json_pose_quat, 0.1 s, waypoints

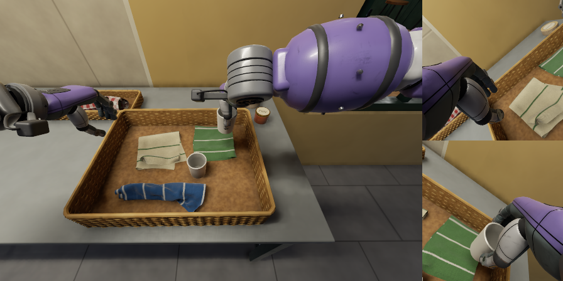R 536 -42 161, 11 0 -99, 99 0 11, 48, tips 15 15 124, 21 78 125, 4 78 125, -12 72 122. L 473 261 193, 24 -5 -97, -95 20 -24, 34, tips 15 -23 124, 21 -71 126, 4 -71 126, -12 -72 122. Base. Head 0 49. Camera 178 0 466, 66 0 -75, 0 -100 0
{"right": {"position": [0.536, -0.042, 0.161], "rotation": [0.037, 0.705, 0.708, 0.039], "gripper": 0.048, "thumb": [0.015, 0.015, 0.124], "index": [0.021, 0.078, 0.125], "middle": [0.004, 0.078, 0.125], "ring": [-0.012, 0.072, 0.122]}, "left": {"position": [0.473, 0.261, 0.193], "rotation": [0.077, -0.623, 0.772, -0.095], "gripper": 0.034, "thumb": [0.015, -0.023, 0.124], "index": [0.021, -0.071, 0.126], "middle": [0.004, -0.071, 0.126], "ring": [-0.012, -0.072, 0.122]}, "base": [0.000, 0.000, 0.000], "head": [0.001, 0.850]}

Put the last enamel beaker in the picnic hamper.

{"right": {"position": [0.475, -0.027, 0.146], "rotation": [0.035, 0.704, 0.708, 0.036], "gripper": 0.033, "thumb": [0.014, 0.027, 0.122], "index": [0.021, 0.071, 0.124], "middle": [0.004, 0.074, 0.124], "ring": [-0.013, 0.072, 0.122]}, "left": {"thumb": [0.015, -0.023, 0.125], "index": [0.021, -0.070, 0.126]}, "head": [0.013, 0.844]}
